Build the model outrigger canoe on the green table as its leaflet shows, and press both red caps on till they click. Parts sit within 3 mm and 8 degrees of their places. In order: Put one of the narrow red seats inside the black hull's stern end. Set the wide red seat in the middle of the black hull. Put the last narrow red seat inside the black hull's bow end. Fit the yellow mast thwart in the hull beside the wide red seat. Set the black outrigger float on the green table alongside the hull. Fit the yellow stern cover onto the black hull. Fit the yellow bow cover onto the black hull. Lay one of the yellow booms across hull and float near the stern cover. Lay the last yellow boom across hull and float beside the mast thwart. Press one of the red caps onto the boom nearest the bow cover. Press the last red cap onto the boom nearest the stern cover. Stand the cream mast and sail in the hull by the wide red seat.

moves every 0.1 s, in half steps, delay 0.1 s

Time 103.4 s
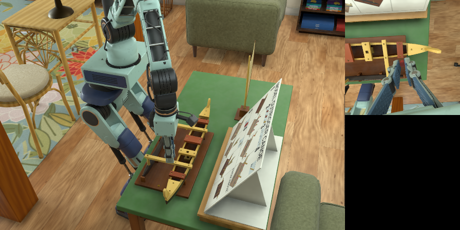C540 R485703450501600499487499401013e470590522

R424514586
R432532576502498501500
R450542556
R467542535502500501500
R485538516
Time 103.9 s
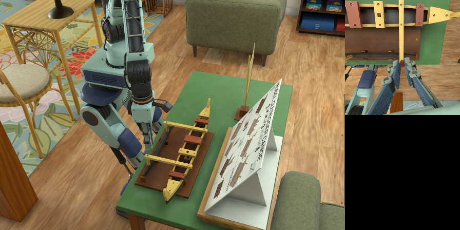C540 R468710469501600499491499400013e460579533

R495532505
R500518500
hold
hold
R496502499
R491506498
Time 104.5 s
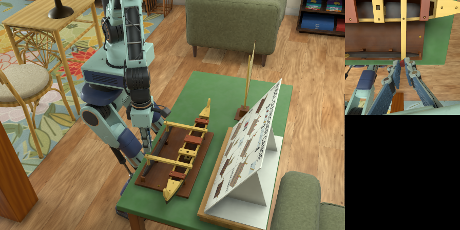C540 R467715471500600500491500400013e460581530

R493510498500500498500
R498514499
R500514500
R502516500
R502516500
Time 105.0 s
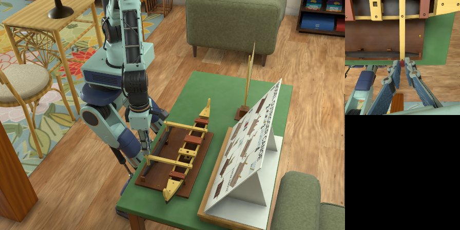C540 R465718470501600500491500400013e460582528

R500514500
R500508502
R501506504
R501506506
R504508507
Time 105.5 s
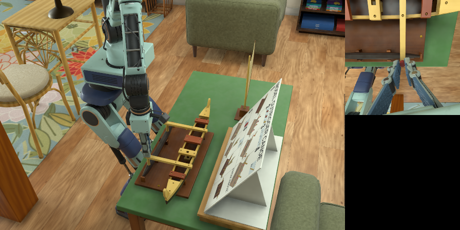C540 R466721470501600500491500400013e460583526

R504508509
R503510512
R503510512
hold
R502506508
